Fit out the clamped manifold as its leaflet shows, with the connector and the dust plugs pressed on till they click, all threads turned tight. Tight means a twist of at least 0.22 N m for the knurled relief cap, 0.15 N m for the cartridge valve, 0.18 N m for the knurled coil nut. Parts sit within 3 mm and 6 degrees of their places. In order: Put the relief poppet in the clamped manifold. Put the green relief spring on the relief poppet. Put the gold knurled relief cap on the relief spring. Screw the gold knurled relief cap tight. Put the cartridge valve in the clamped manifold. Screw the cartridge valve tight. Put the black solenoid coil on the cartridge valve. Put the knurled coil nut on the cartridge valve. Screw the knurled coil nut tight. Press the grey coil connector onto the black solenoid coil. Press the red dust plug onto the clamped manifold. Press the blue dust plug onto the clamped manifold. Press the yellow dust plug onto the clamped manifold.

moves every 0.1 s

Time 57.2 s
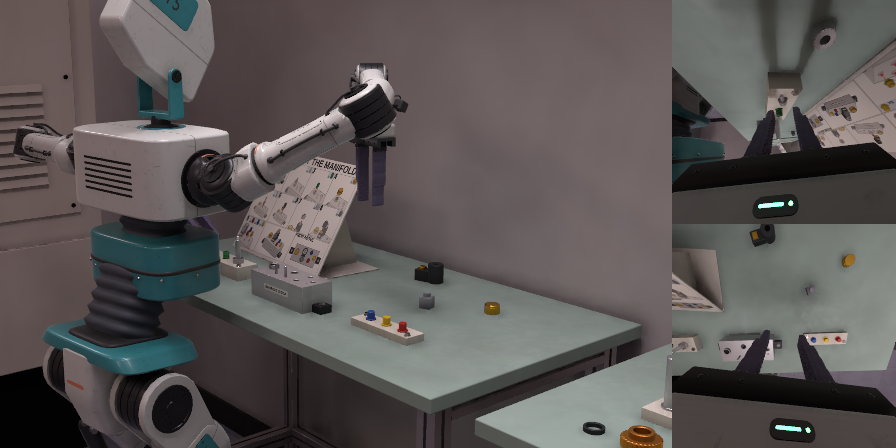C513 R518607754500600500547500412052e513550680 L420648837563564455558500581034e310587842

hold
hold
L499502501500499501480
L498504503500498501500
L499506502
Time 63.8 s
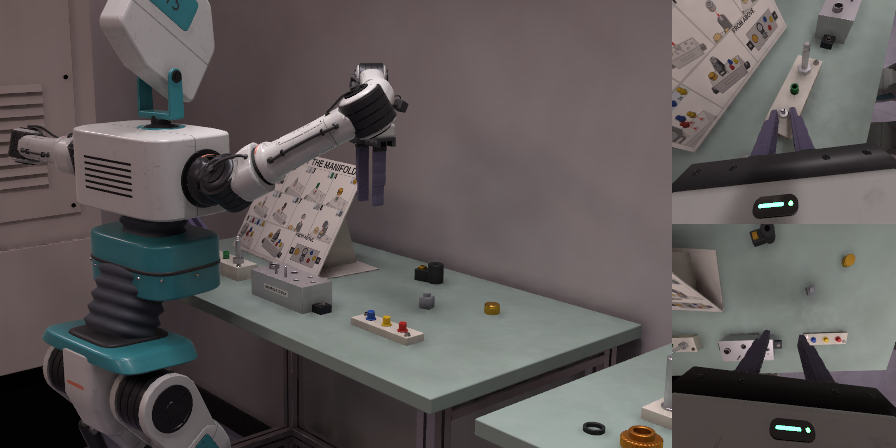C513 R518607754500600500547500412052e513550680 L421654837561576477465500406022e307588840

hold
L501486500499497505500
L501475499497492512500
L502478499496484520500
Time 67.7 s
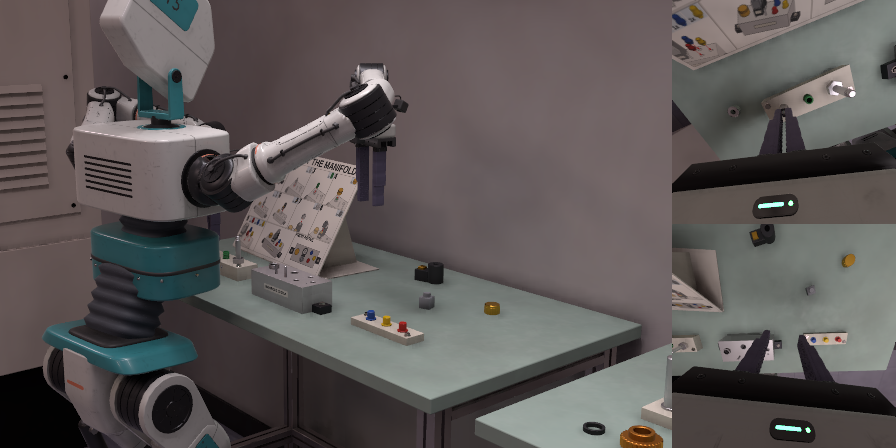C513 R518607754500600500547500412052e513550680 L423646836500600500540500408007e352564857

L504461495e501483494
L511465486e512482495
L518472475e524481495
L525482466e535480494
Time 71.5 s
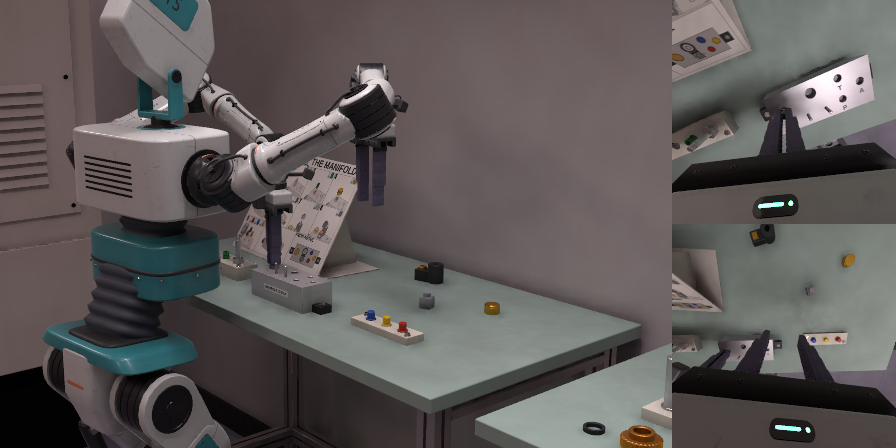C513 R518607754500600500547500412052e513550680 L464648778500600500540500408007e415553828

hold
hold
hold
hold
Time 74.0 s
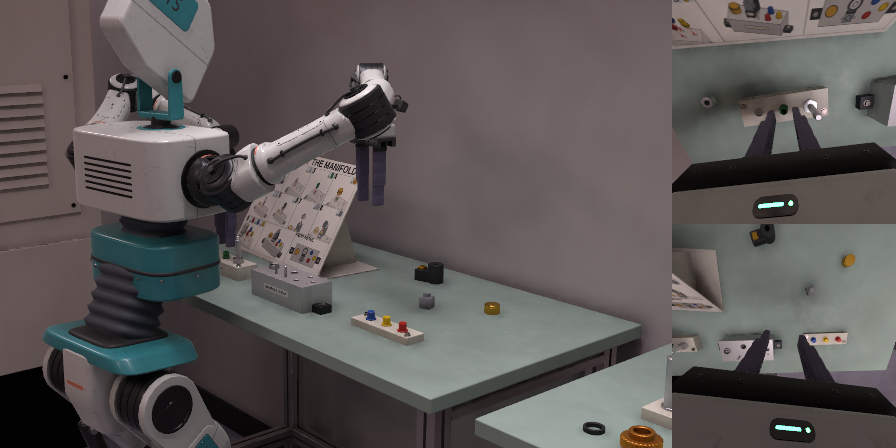C513 R518607754500600500547500412052e513550680 L431648825500600500562500422032e366557855

hold
hold
L500507500
L500513500
L500514501
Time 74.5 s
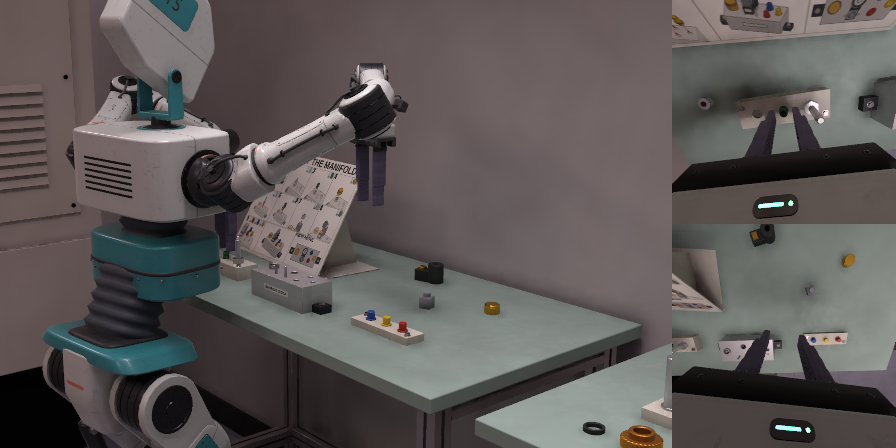C513 R518607754500600500547500412052e513550680 L431652825500600500562500422032e367558855

L500512500
L500507500
hold
hold
L500500500500500500468
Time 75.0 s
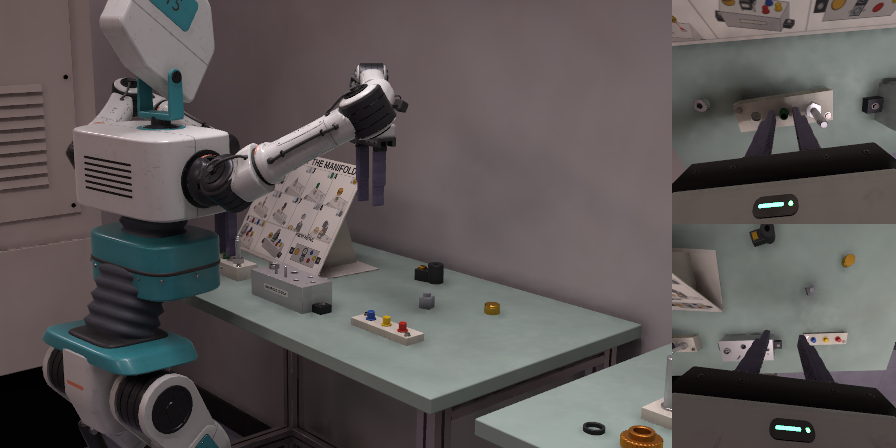C513 R518607754500600500547500412052e513550680 L431654825500600500562500422032e368559856

hold
hold
hold
hold
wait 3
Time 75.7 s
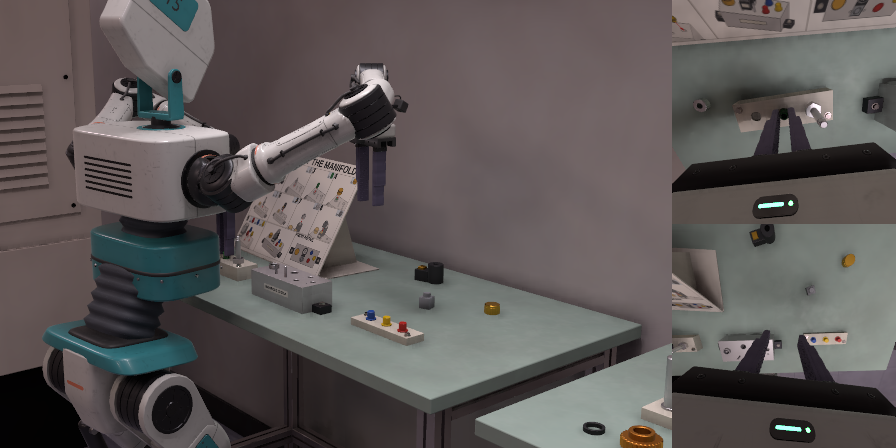C513 R518607754500600500547500412052e513550680 L431654825500600500562500422016e368559856

L500484500
L500467500
L501457499e490480492
L503456496
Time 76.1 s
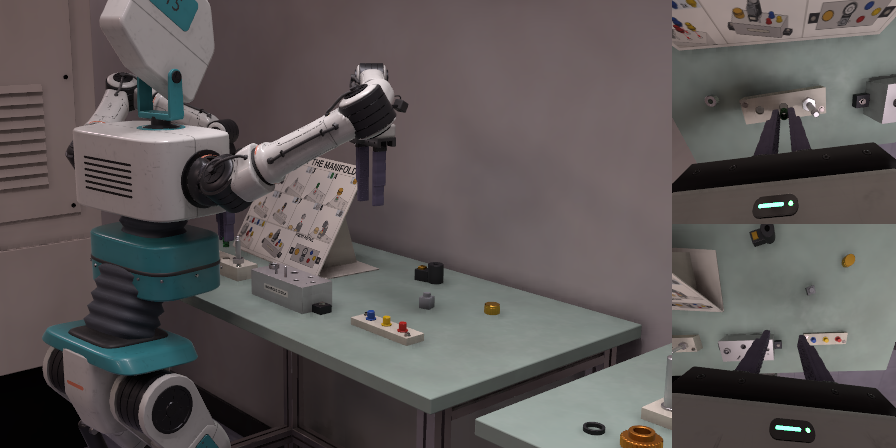C513 R518607754500600500547500412052e513550680 L431643825500600500562500422016e365554854

L510461486
L518470474
L527483464
L531495457e546485482
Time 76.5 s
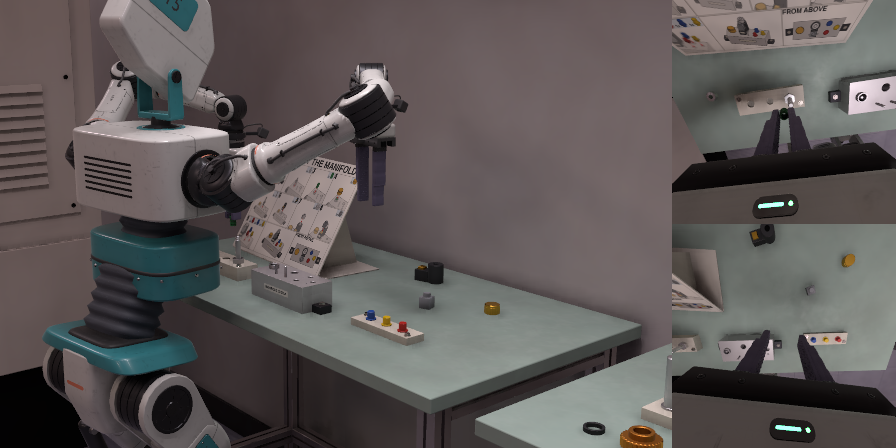C513 R518607754500600500547500412052e513550680 L438629815500600500562500422016e373547849

L533501454e549488478
L533502454e548492476
L533502454e546496474
L533503454e544499472
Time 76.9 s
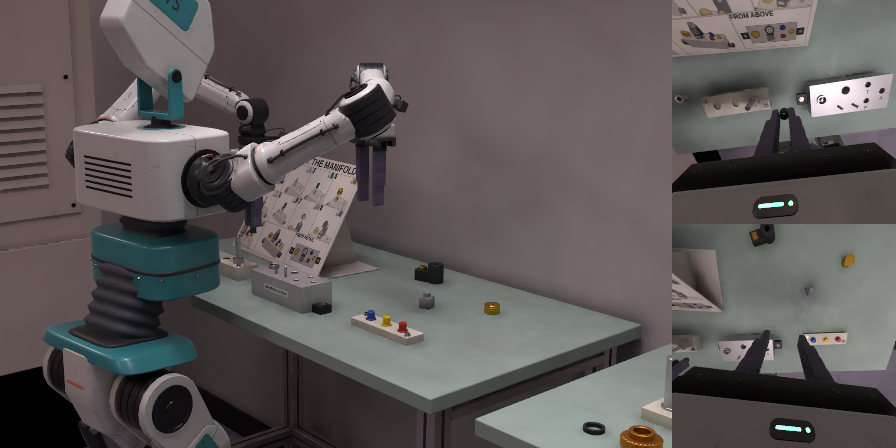C513 R518607754500600500547500412052e513550680 L452630795499600500562501422016e395543838

L531509456e542503471
L527515462
L518523475
L509526489
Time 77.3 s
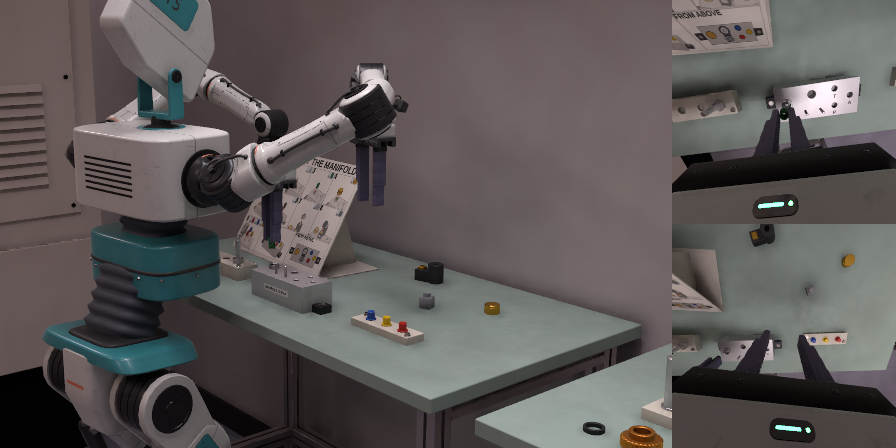C513 R518607754500600500547500412052e513550680 L463636778499600500562501422016e411545826

L503519498
L500510500
L500504500
hold
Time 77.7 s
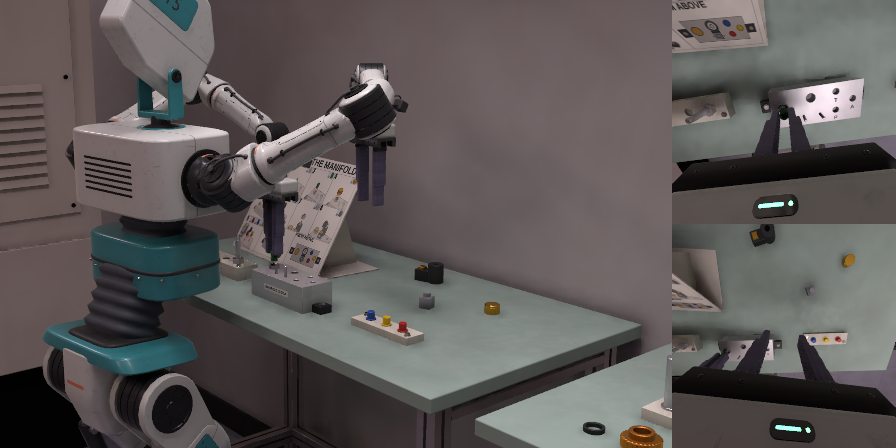C513 R518607754500600500547500412052e513550680 L464642778500600500562500422016e413548826

hold
hold
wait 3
L500502501
L499504501
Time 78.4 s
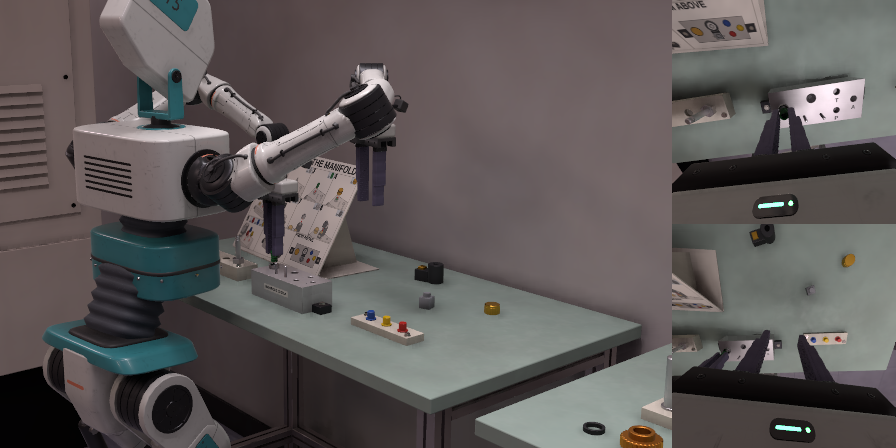C513 R518607754500600500547500412052e513550680 L464642778500600500562500422016e413548826

L499506500
L500506500
L500504500
hold
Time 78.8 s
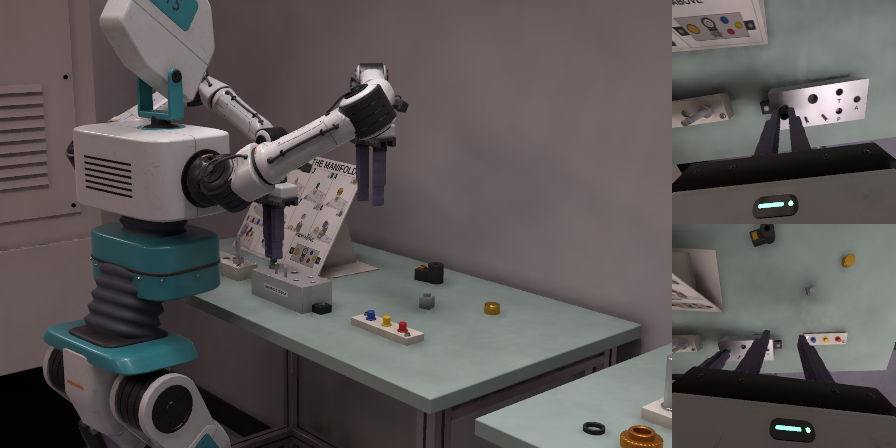C513 R518607754500600500547500412052e513550680 L464644778500600500562500421016e413549827

hold
hold
L501504500
L500507500
L500509500
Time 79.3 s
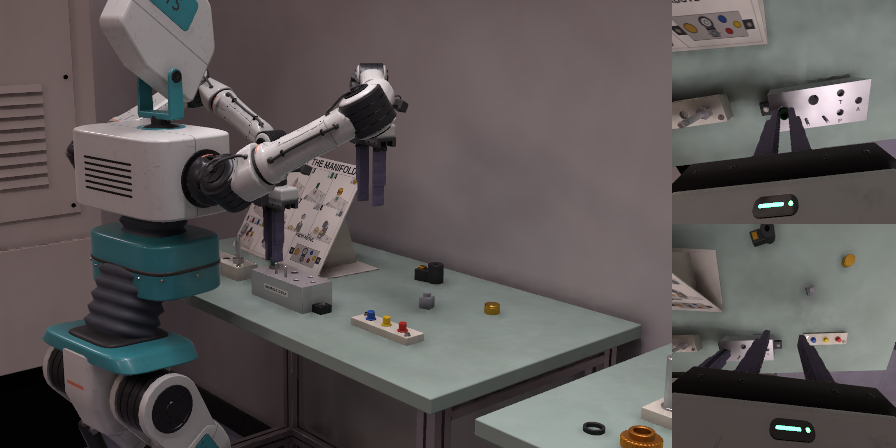C513 R518607754500600500547500412052e513550680 L464646778500600500562500421016e414550827

L500508500e502500497
L500505500e502499496
Le501499498
hold
hold
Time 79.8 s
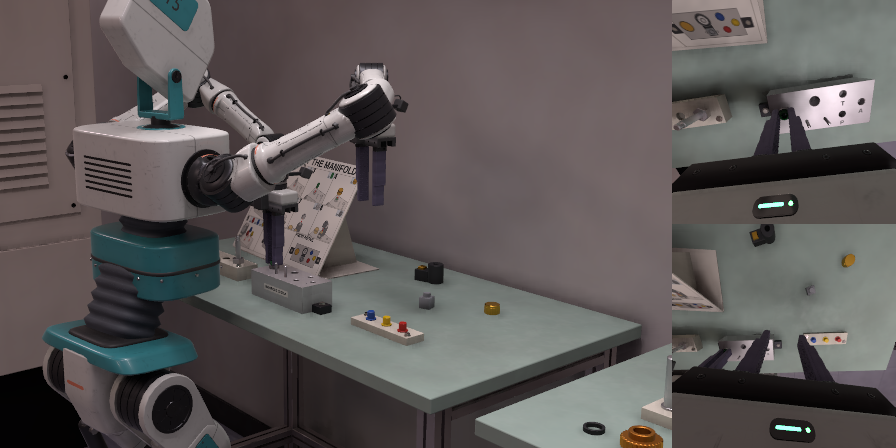C513 R518607754500600500547500412052e513550680 L464648778500600500562500422016e414550826

L500501500500500500510
hold
hold
hold
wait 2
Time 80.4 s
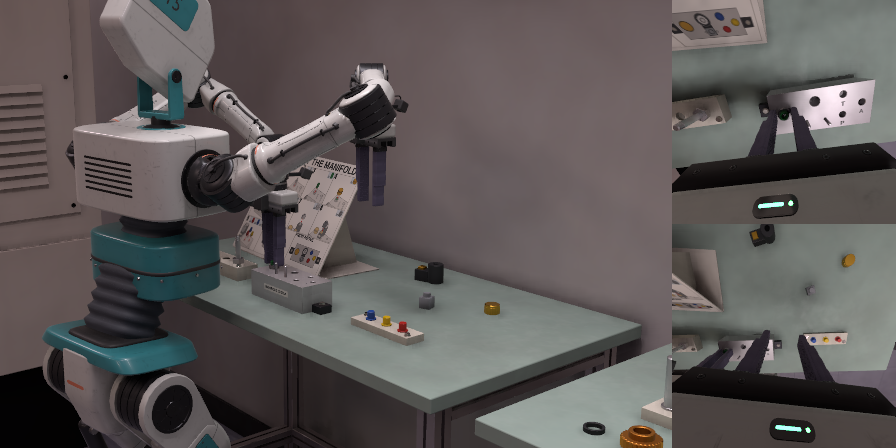C513 R518607754500600500547500412052e513550680 L464648778500600500562500422026e415550826

R513508497500504500500 L499484503500498500518
R527517494500507500500 L496470509500495500500
R537524492500510500500 L491473525500488500500
R542527492500511500500 L484485541500481500500
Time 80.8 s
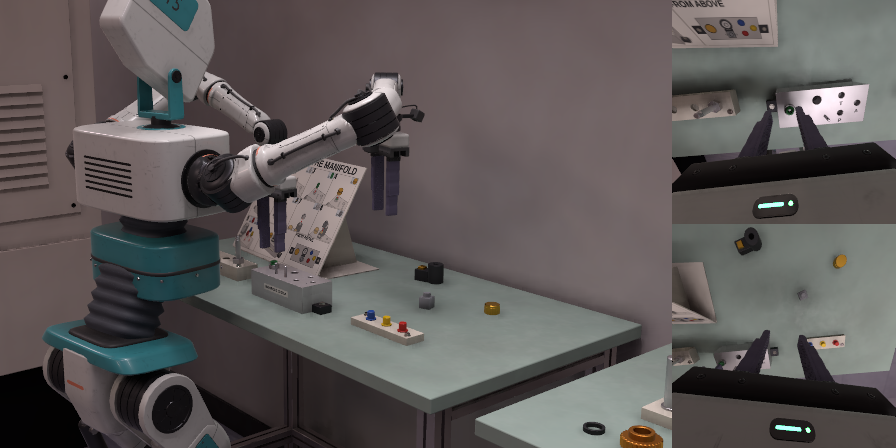C513 R528614752500600500539500408052e515554678 L462639783500600500569500428044e408546829

R544528492500511500500e508520498 L480492551500477500500e463491524
R545528491500512499500 L480494553500476501500e462493521
R545528490500512499500 L480494552500475501500e463496519
R545528491500512499500e507518505 L480495552501475501500e463498518
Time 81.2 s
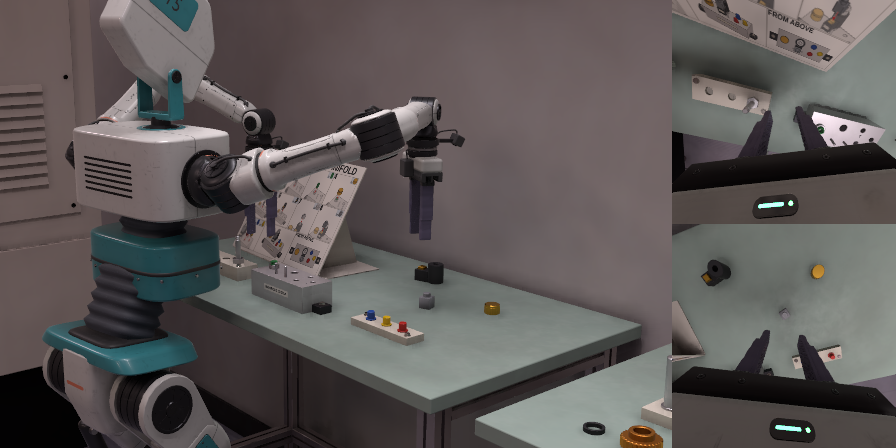C513 R547626747499600500522500402052e518561678 L454636806500600499590499457044e391543840

R544528491500512499500 L479495552501475501500e464499515
R544529491500512499500 L480495552500476500500e465500512
R545527491500511499500 L480495553500476500500
R545527492500511499500 L480496551501476501500
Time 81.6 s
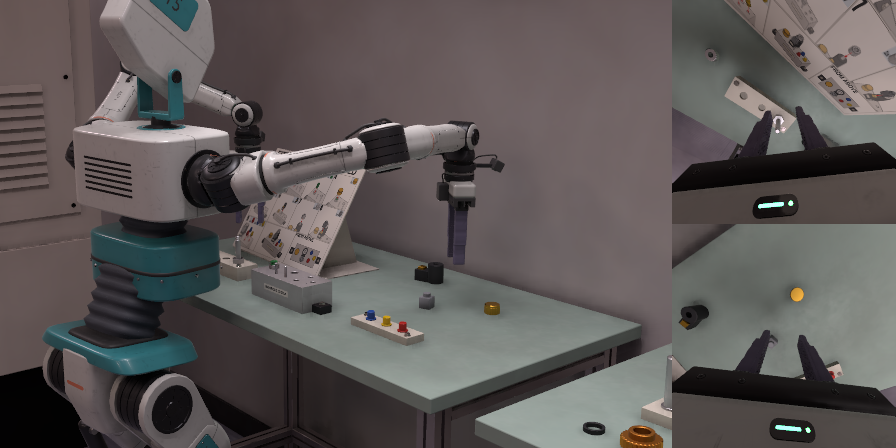C513 R566638743499600500504500400052e521568684 L445634829501600499600499493044e375543846

R544529492500511498500 L484500541501481501500e478509510
R540530493500511498500 L489503529501487500500e485513510
R528529495500508499500 L494503515501493500500e493509506
R515526499 L498501505
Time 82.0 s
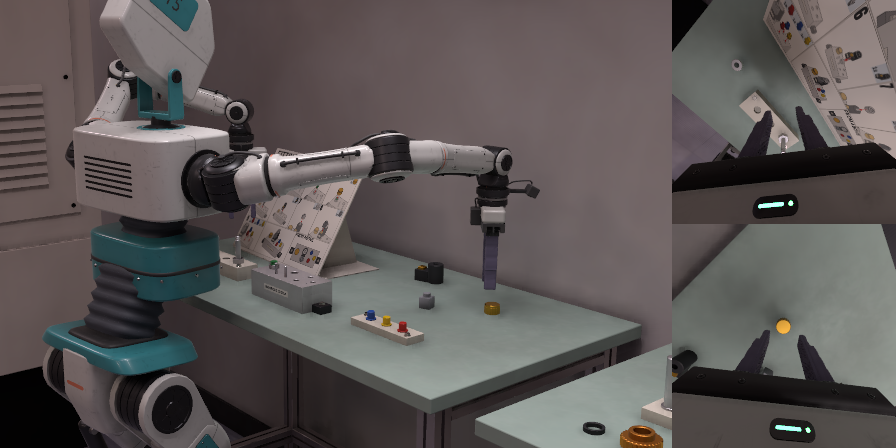C513 R582651739499600499489499401052e524574694 L440634842500600500599500514044e368548850

R506517500
R501508501 L500500500500500501500
R500503501
R500502501 L501500499500500500500
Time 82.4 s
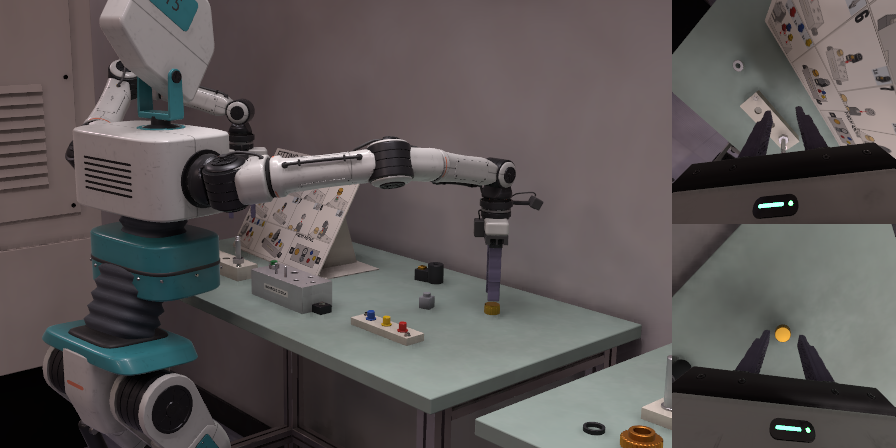C513 R584656739500600500489500401052e524576695 L440634843499600500599501515044e368548850

L501500499
hold
hold
R500506501
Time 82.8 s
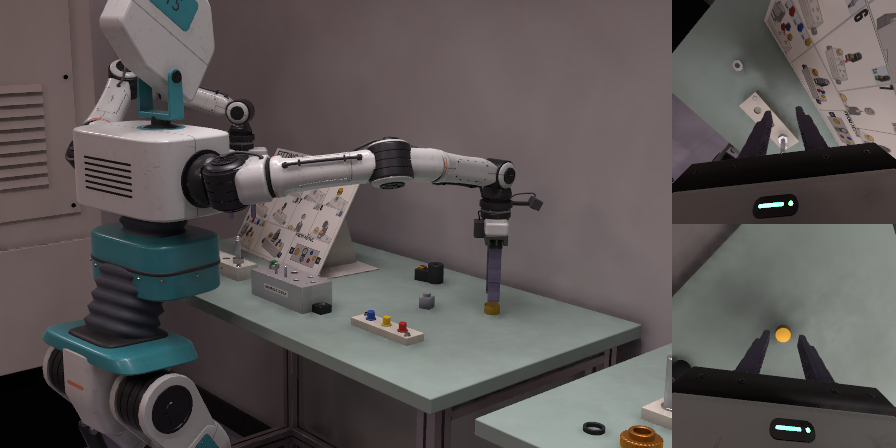C513 R584656739500600500489500401052e524576695 L440634842500600500599500515044e368548850

R500513502
R500519502500501500500
R500521501
R500514500
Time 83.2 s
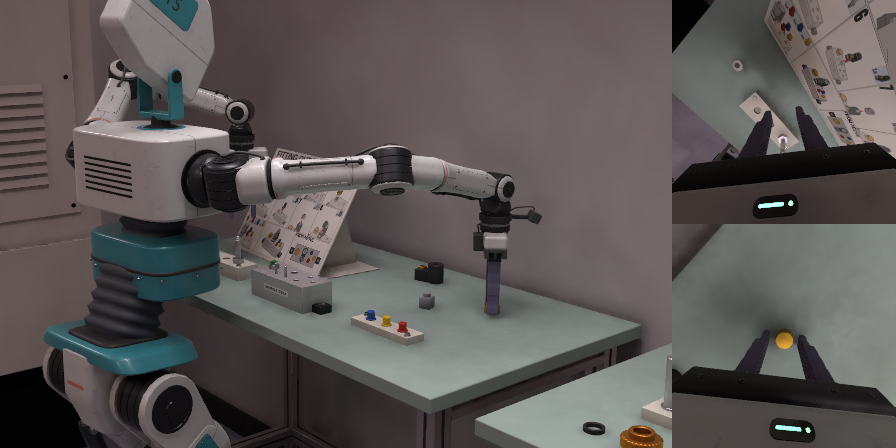C513 R584665740500600499488499401052e525580696 L440634842500600500599500515044e368548850

hold
hold
R500500500500500500460
R500500499500500500460
R500500500500500500460
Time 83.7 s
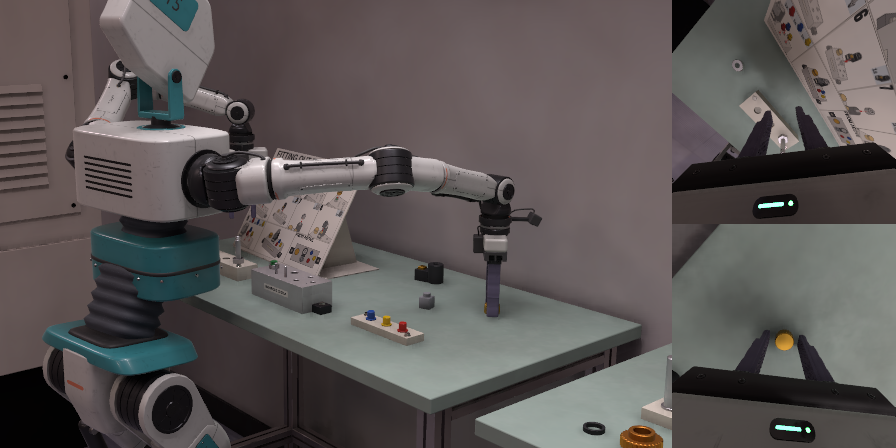C513 R584665740500600500488500401042e525580697 L440634842500600500599500515044e368548850

hold
R500500500500500500467
hold
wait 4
R495485501500498500500
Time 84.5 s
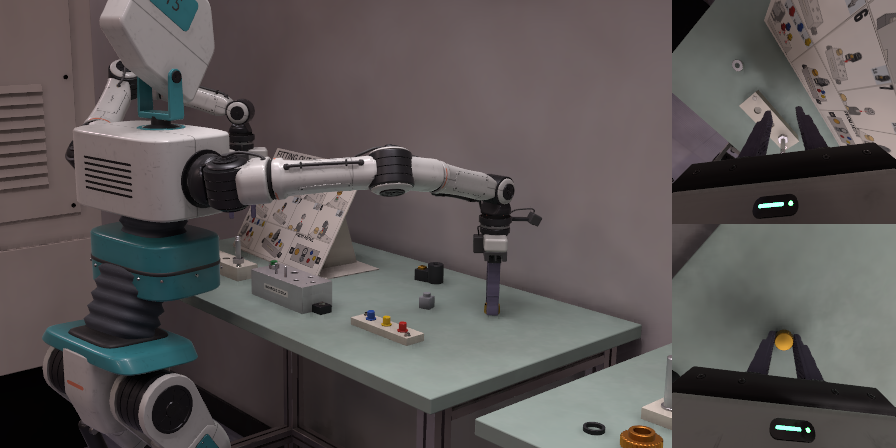C513 R583664740500600500488500401033e525580696 L440634842500600500599500515044e368548850

R488471503500495500500
R473471509500488500500
R458480513500482500500
R450487515500479500500
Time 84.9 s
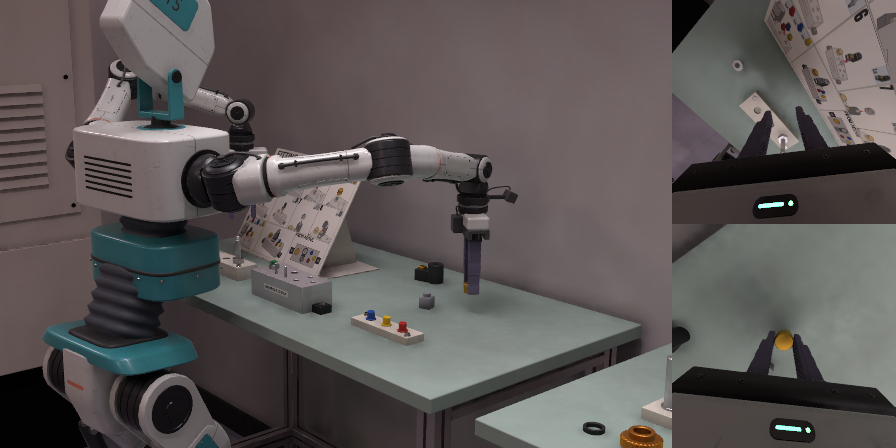C513 R570653744501600500509500400033e523574688 L440634842500600500599500515044e368548850

R447490516500477501500
R446492516500477502500
R446492517500477502500
R446492517500477501500
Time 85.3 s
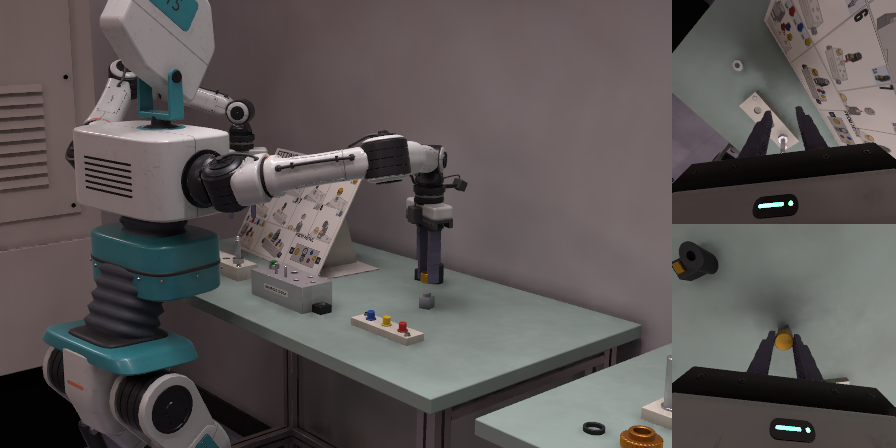C513 R547650752501600500542500409033e522572682 L440634842500600500599500515044e368548850

R445492516500477501500
R445492516500477501500
R446493517499477501500
R446492517499477501500e501490517
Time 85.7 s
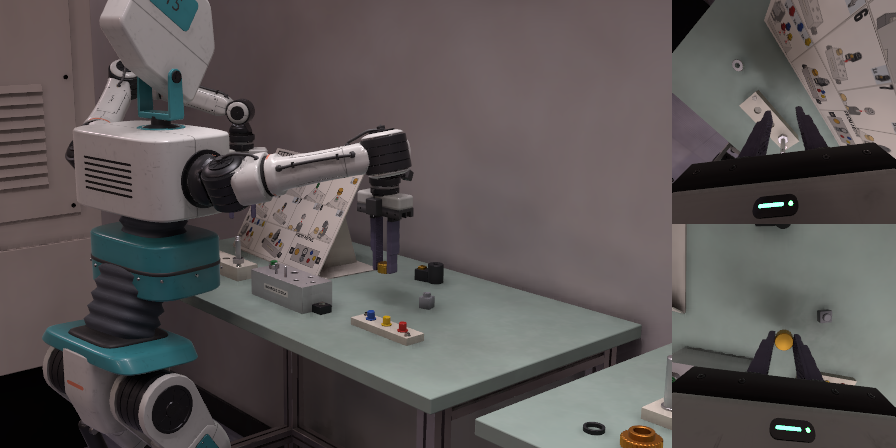C513 R524646759501600500571499429033e522570684 L440634842500600500599500515044e368548850

R446492517500477501500e500487520
R446492517500477501500
R446493516500477501500
R446493516500477501500
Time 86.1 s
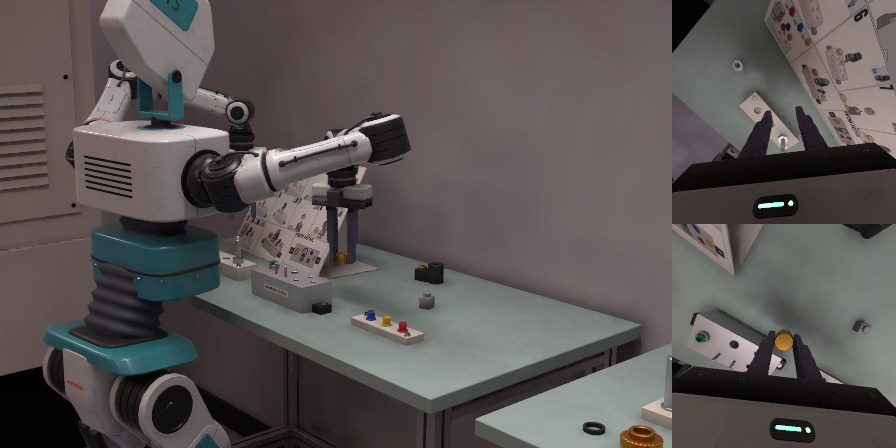C513 R500643766501600500591499458033e522565694 L440634842500600500599500515044e368548850

R447492516500477501500e496487534
R447492516500477501500e493486538
R447492517500477501500e491487540
R447493516500477501500e488489543
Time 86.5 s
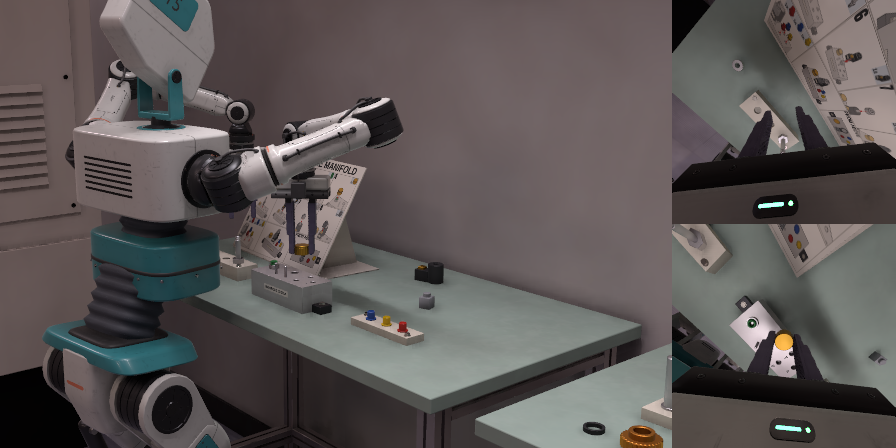C513 R477640774501600500600499492033e519559711 L440634842500600500599500515044e368548850

R450496515500479501500e486492542
R464508511500485501500e490500532
R481519507501492501500e495507521
R493517503501497501500
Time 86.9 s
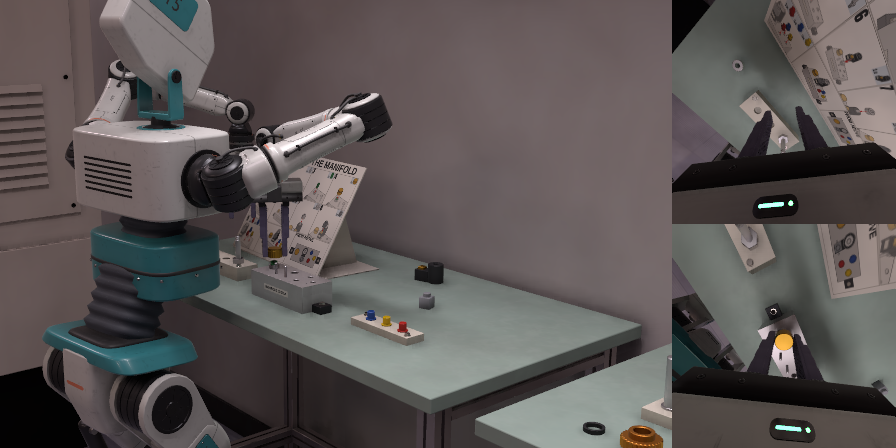C513 R464644778501600500599499511033e515558726 L440634842500600500599500515044e368548850

R498509500
R500503500
hold
hold
hold
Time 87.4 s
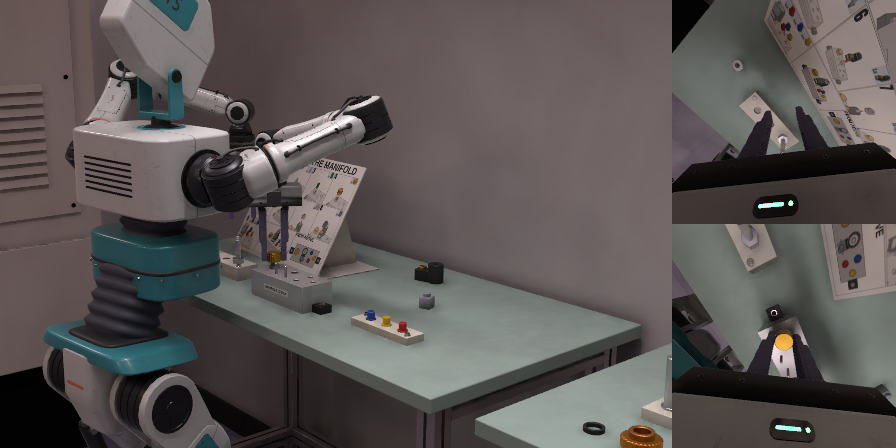C513 R464646778500600500599500511033e515559727 L440634842500600500599500515044e368548850

hold
R501502499
R501504499
R500506499
R500507500
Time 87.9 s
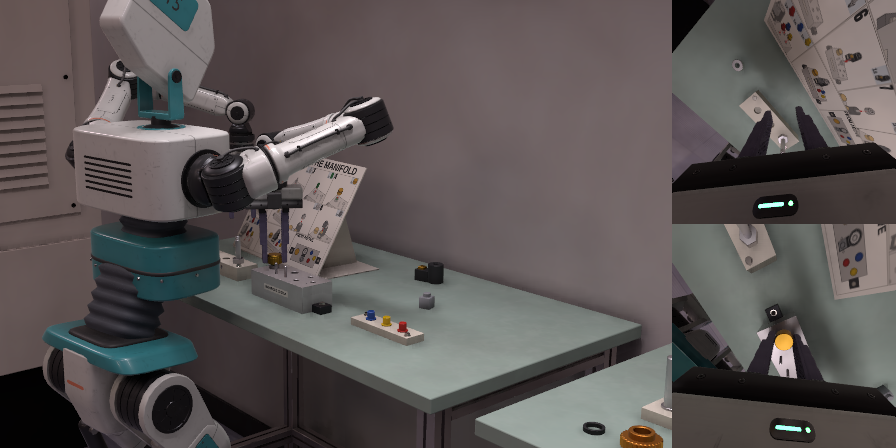C513 R464647778500600500599500511033e515560727 L440634842500600500599500515044e368548850

R500505500
hold
hold
R501502500500524500500
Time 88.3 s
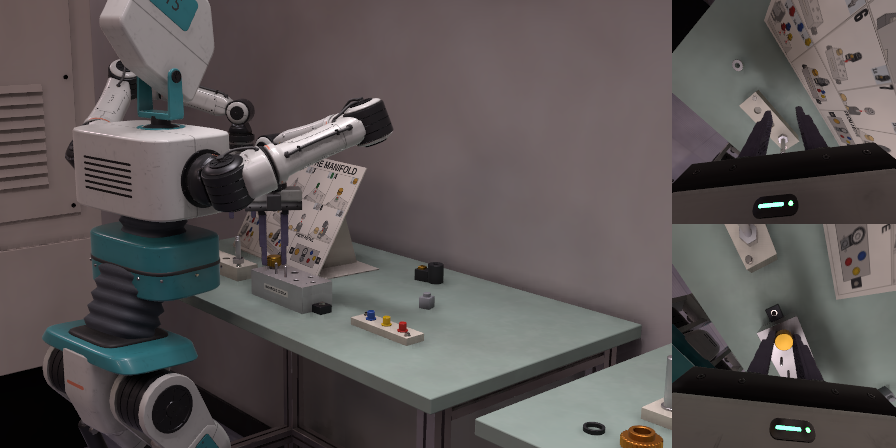C513 R464648778500600500600500507033e515560727 L440634842500600500599500515044e368548850

R501502500500549500500e496492501
R501502500500558500500
R501502500500558500500e495489500
R501502500500559500500
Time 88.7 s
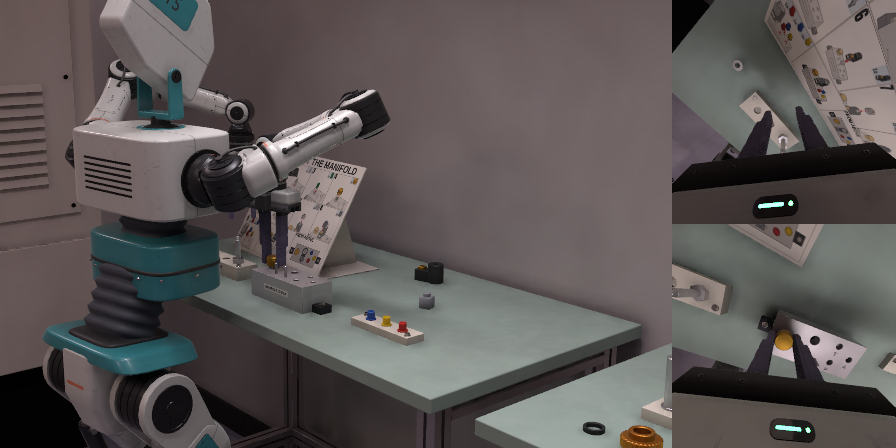C513 R464648778500600500571500430033e514556727 L440634842500600500599500515044e368548850

R501502500500559500500e494489501
R501502500500559500500
R501502500500559500500e493488501
R501502500500559500500
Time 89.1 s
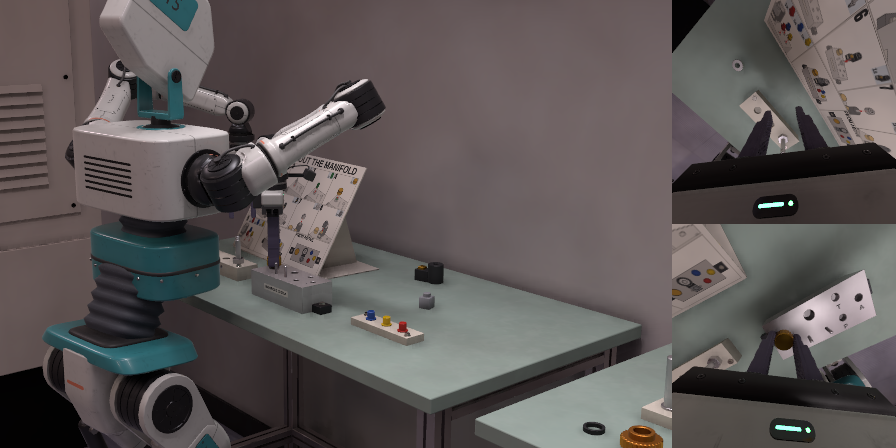C513 R464648778500600500491500400033e511551727 L440634842500600500599500515044e368548850

R501502500500559500500e491486501
R501502500500559500500
R501502500500559500500
R501502500500559500500e488485502
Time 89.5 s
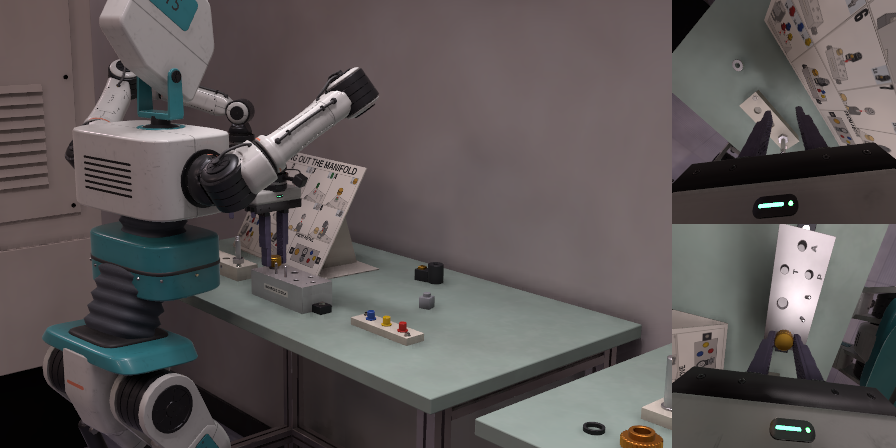C513 R464648778500600500418500443033e508546728 L440634842500600500599500515044e368548850

R501502500500559500500
R501502500500559500500
R501502500500559500500e483482503
R501501500500559500500
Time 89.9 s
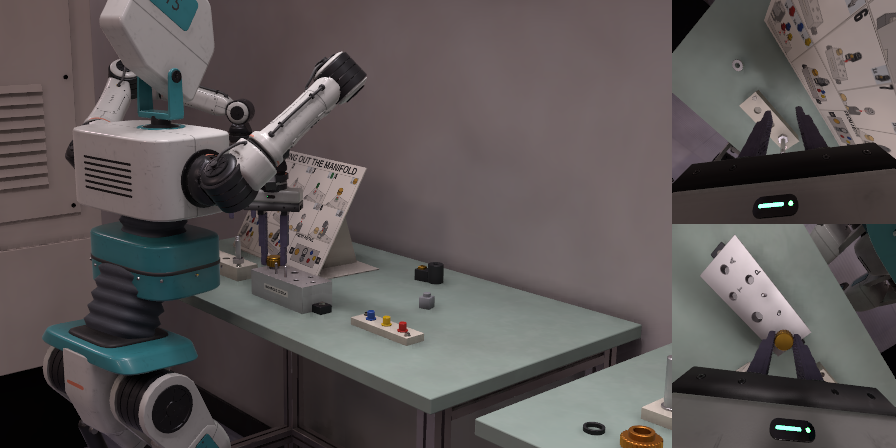C513 R464648778500600500404500527033e501538728 L440634842500600500599500515044e368547850

R501501500499559500500
R501501500499558500500
R501501500500558499500e474481505
R501501500500558499500
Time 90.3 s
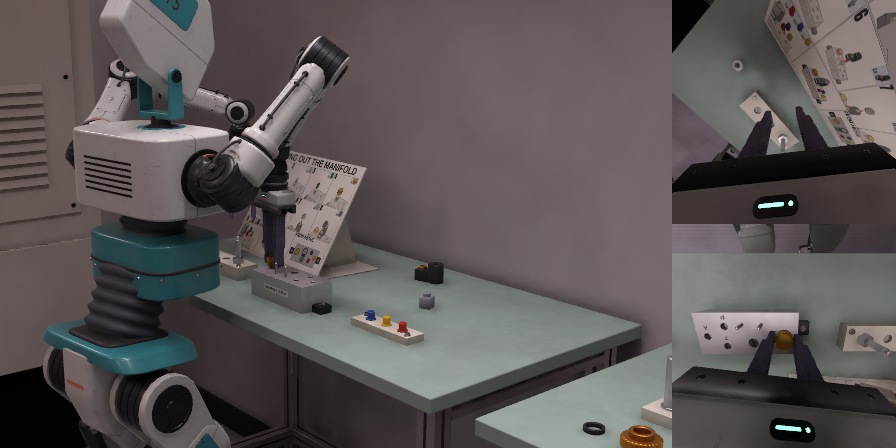C513 R464648778499600500460500591033e493531730 L440634842500600500599500515044e368547850

R501501500500559499500
R501501500499558499500
R501501500499554499500
R501501500500534499500
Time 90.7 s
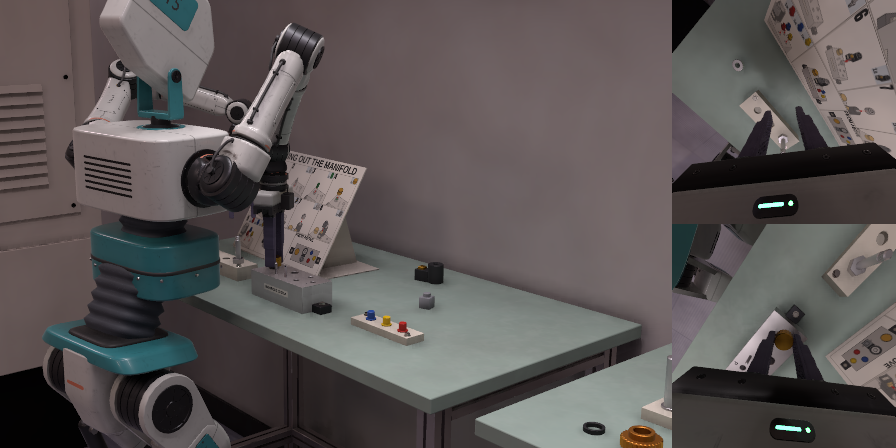C513 R464648778500600500539500592033e481524732 L440634842500600500599500515044e368548850

R501501500500512499500
hold
hold
R501501500500500500510
hold
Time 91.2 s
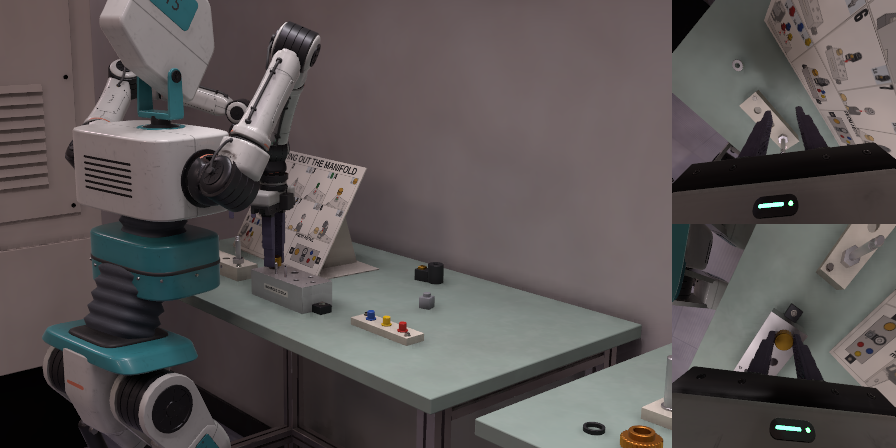C513 R464648778500600500543500590033e479523732 L440634842500600500599500515044e368547850

hold
hold
hold
hold
